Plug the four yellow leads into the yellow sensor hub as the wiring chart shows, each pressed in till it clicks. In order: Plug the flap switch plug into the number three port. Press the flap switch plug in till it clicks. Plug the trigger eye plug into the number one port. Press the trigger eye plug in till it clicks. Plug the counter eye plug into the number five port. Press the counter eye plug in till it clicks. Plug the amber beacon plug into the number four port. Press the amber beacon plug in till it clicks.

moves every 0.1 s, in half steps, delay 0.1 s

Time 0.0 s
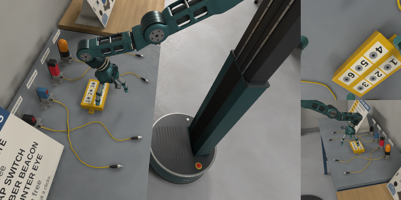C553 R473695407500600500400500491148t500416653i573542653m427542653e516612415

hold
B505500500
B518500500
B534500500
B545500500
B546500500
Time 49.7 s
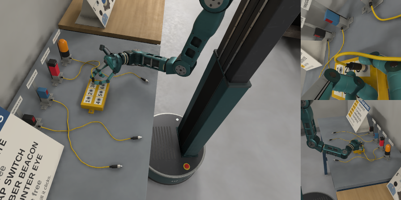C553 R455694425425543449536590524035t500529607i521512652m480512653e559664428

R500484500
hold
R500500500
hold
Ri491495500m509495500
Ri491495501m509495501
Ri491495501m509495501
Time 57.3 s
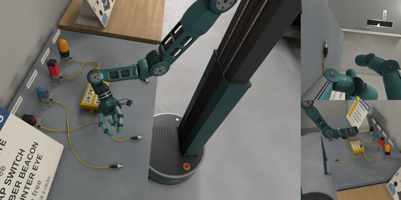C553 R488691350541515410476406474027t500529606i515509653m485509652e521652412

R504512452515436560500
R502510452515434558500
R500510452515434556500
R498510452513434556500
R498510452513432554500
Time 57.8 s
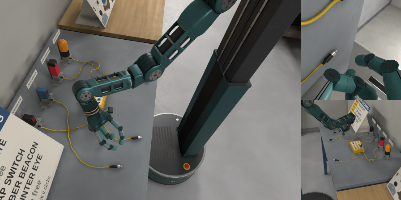C553 R489695338566555449545417468027t500529606i515509653m485509652e515642394

R498508452513432554500
R496506454513432552500
R494504456512432548500
R490502460512438544500
R492500470510454534500
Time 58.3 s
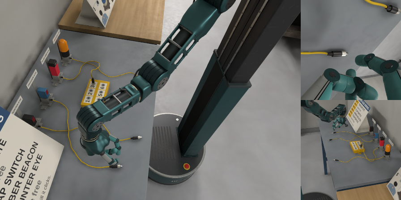C553 R487698327550587496587451505026t500529607i515509653m485509652e520635377

R496500480506470522500
R498500492502484510500
R498500498
hold
hold
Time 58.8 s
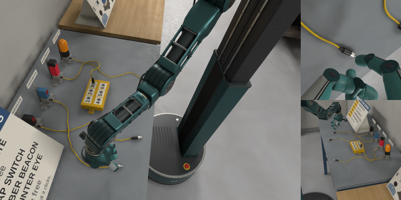C553 R486698324537593508590462521027t500529606i515509653m485509652e522634374

R500506500500510500500
R500514500500516500500
R500528500500520500500
R500538500500518502500
R500542500500512500500
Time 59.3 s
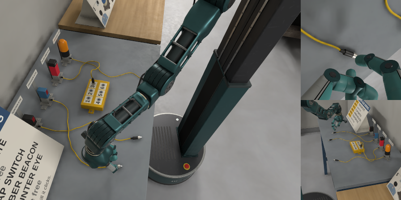C553 R486701324537593504592462512027t500529606i515509653m485509652e522634374

R500542500500504500500
R500530500
R500518500
R500506500
hold
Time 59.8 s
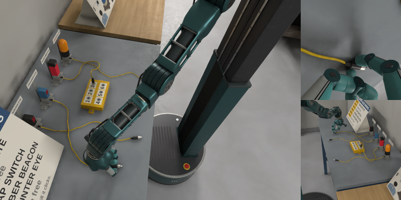C553 R486710324537593503592462507027t500529607i516509653m485509652e521631373

hold
hold
R500506500
R500506500502500500500
Rm500500501
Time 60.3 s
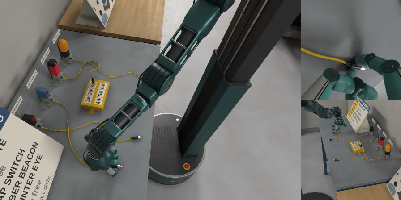C553 R486710324537593503593463507027t500529607i516509652m485509652e521631372

Ri499500501
hold
R500508502m499500502
Ri491495500m509495499
Ri482489489m518489489
hold
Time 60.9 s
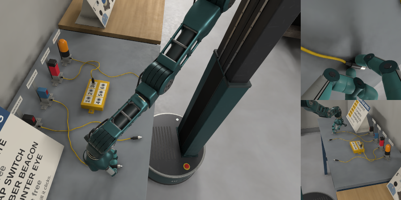C553 R486709324537593504592463507021t500529606i514508654m490506652e520630372

Ri485491489m511494492
Ri487491491m509495494
Ri487491493m509496495
Ri488490493m509496495
Rt500500498i488490493m508496495
Ri488490493m508496496
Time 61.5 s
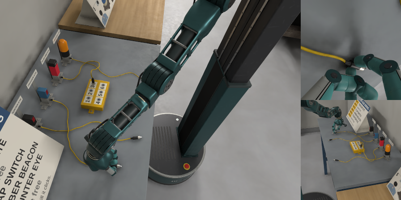C553 R486710324537593504592463507020t500529606i513508651m491505650e520630372

Ri489490494m508497496
hold
hold
R500500500
R500494500
R500494500t500500502
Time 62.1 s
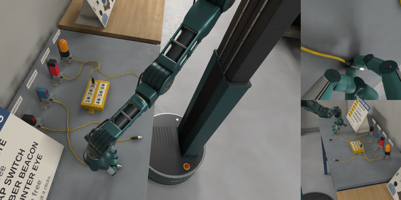C553 R486709324537593504593463507021t500529605i513507652m490506651e521631372

R500496500
hold
Rt500500499
Rt500500498i490494497m511494495
Ri482490488m518490487
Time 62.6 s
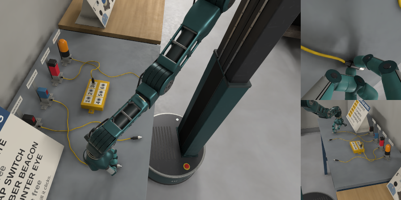C553 R486709324537593504593463507021t500529605i513507652m490506651e521632373

hold
Rt500500501i481489487m517490488
Ri482490488
hold
Rt500500501
hold
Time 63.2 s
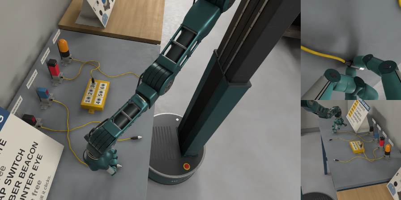C553 R486709324537593504593463507020t500529606i512507652m491505650e521632373

hold
hold
R500492500
R496484504502502504500
R486474514506506510500
R474468526512510520500
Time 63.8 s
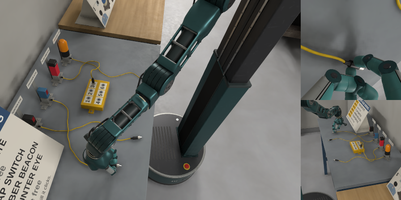C553 R485707324536593504593464506020t500530606i512507652m491505650e522633373

R458470542516514532500
R447478555520518542500
R443486567520520548500
R445490575519518552500
R449492582519516554500
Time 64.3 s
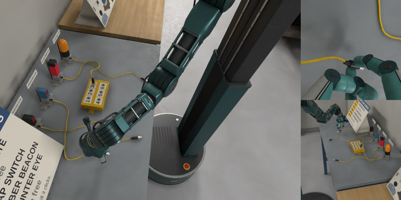C553 R472700338503599515599499488020t500529606i512507652m491505650e529643381

R453492586517516554500
R457490592515514556500
R461486596515512556500
R469482600515510556500
R473478602513506558500
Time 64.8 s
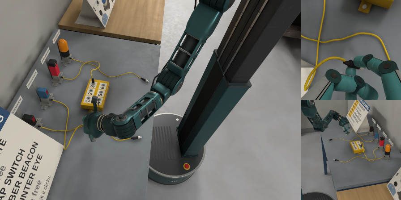C553 R459697363459586531585548479020t500530606i512507652m491505650e540655394

R479476608513504558500
R485478612513502556500
R489484610513498552500
R493490602514496546500
R497504578512494536500
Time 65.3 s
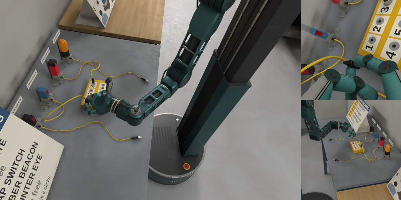C553 R453690391425553540551585485020t500529606i512507652m491505650e552663414

R500516550508494524500
R500518524504498512500
R500514508502500504500
R500508500
hold
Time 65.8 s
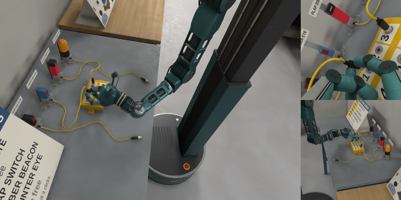C553 R453693401417539539538592490020t500530606i512507652m491505650e555664417

hold
hold
hold
R500504498
R500508498
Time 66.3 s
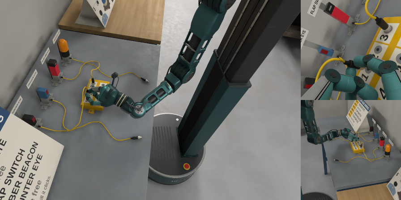C553 R453693400417539539538592490020t500529606i512507652m491505650e554664417

R498508498
R498508498
R500508500
R500510500
R500510500
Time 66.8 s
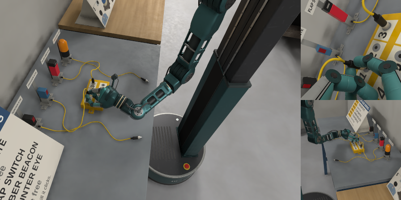C553 R453695400417539539538592490020t500530606i512507652m491505650e553663416

R500510500
R500512500
R500512500
R500514500
R500514502
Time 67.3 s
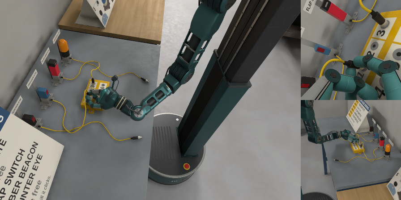C553 R453697400416538540537592490020t500529606i512507651m491505650e552663415

hold
hold
Rt500500498i509505499m491505499
Rt500500499
R498510502i509505499m491505499
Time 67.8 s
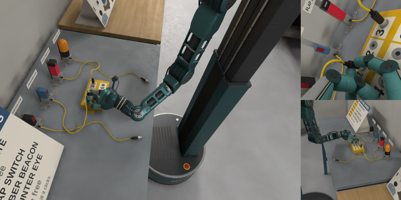C553 R453698400417539539538592490026t500530605i516509650m487508649e552663415

Rt500500501i508505500m489506500
Rt500500501i503501501m494503502
Rt500500501i500500502m497501503
Ri498499502
Rm502499502
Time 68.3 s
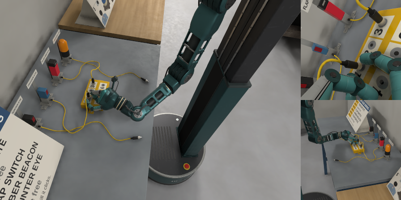C553 R453698400417539539538592490037t500530606i522513651m478513651e552663415

hold
hold
hold
R502488500
R502476500
R502470500
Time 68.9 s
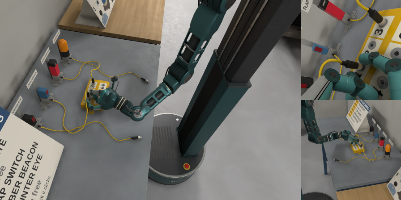C553 R453697400417539539538592490035t500530606i521512652m480512652e553663416

R502472502
R502482502
hold
hold
hold
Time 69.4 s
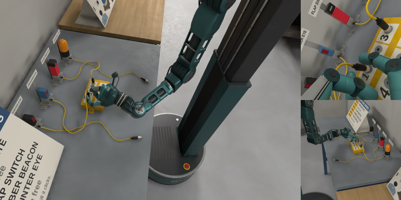C553 R453692400417539539538592490035t500530606i521512652m480512652e555664417

Ri491495501m508495500
Rm509495501
Ri491495501m509495501
Ri492495499m508495499
hold
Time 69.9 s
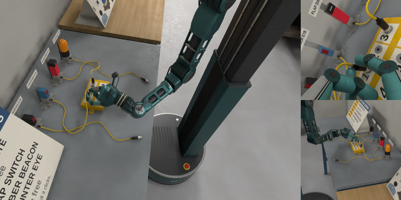C553 R453692400417539539538592490022t500530606i512507653m488507654e555664417

hold
Ri494497498m507496498
Ri492495497m509495497
Ri490494496m512493495
Ri488493494m513492493
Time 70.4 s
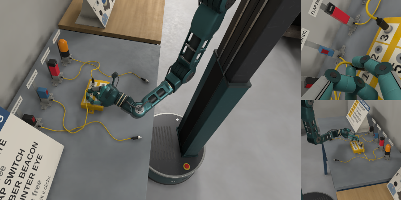C553 R453692400417539539538592490018t500530606i509505654m491505654e555664417

Ri486492493m514492491
Rt500500499i485491491m515491490
hold
R496504502
R494508504
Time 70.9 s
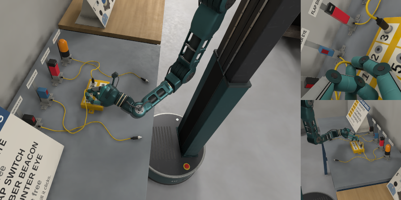C553 R453692400417539539538592490017t500530605i509505654m491505654e555664417

R494514504i498499498m502499498
R498518502i497498496m503498497
R500524502t500500501m504498496
R500528502i494497495m505497496
R500528502i492495495m506497497
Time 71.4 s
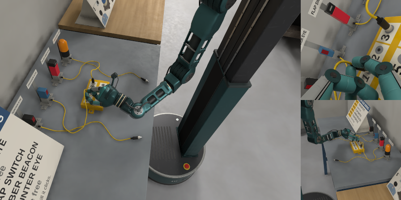C553 R452693401416537540537593490017t500530606i510506652m492505652e553663416

R498524502i489494495m506496498
hold
hold
R498516504
R498508504
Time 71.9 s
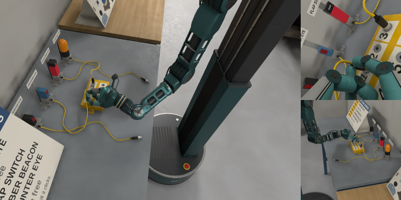C553 R453694400416537540536593490017t500530606i510506653m493504652e553663415

R498500504
R498494504
R498494502
Ri497498499m502499499
Ri495497499m503498499
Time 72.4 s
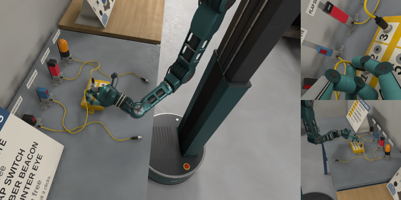C553 R452694401417539539538592490017t500530606i509505653m491505653e554664417

Ri493496498m505497498
Rt500500498i490494496m507496497
Ri488493494m509495495
Ri498499498m497502498
Ri502501498m491505499
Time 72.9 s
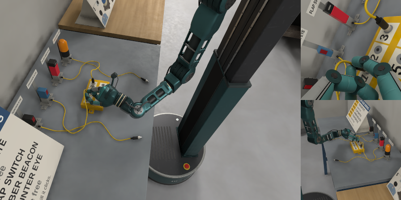C553 R452693401417539539538592490017t500530605i509505654m491505654e554664416

Rt500500501i507504499m491505499
Ri509505500m491505501
Rt500500502i506503501m498501501
Ri502501500m502499500
hold
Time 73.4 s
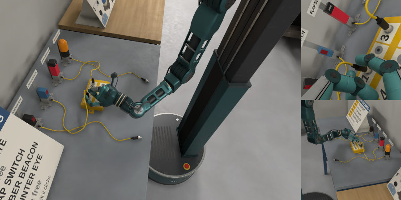C553 R452693401417539539538592490030t500530606i516509653m481511653e554664416

hold
hold
hold
R506496498
R514492494
R526488486500500498500
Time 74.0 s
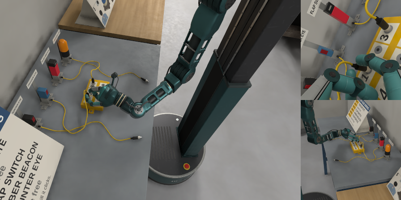C553 R453693400417539539538592490028t500530607i516509653m484509653e554664417

R536486480498500494500
R542488468496500482500
R544496460496500468500
R544508452494500456500
R543518446491496446500
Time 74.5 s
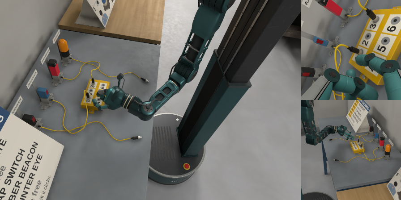C553 R465691391427557538557581487028t500530607i516509653m484509653e558664418

R543520442491492442500
R543522442491490442500
R545520444491490444500
R547518446491488444500
R550514450489486442500
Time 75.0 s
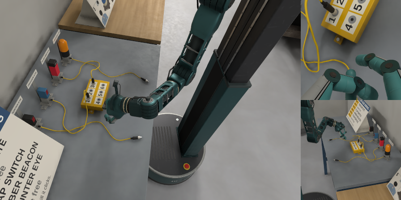C553 R478698376463589527590541489028t500530607i516509653m484509653e554663411

R550510452489484442500
R550504454489484444500
R550502456489482444500
R552500459489480444500
R552500461487480446500
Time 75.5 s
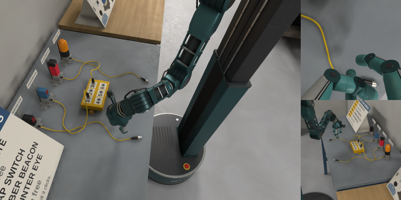C553 R493699364509598515600491503028t500530607i516509653m484509653e546660404

R552496465486482450500
R548494468488482454500
R536494476490486464500
R522496484494492476500
R510496492496496488500
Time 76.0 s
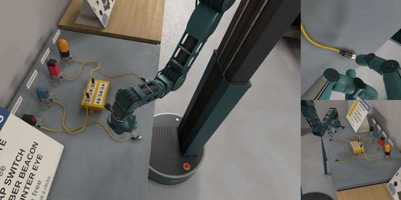C553 R505698356541590510589457519028t500530607i516509653m484509653e540657400

hold
hold
hold
R500512500500502502500
R500526500500506502500
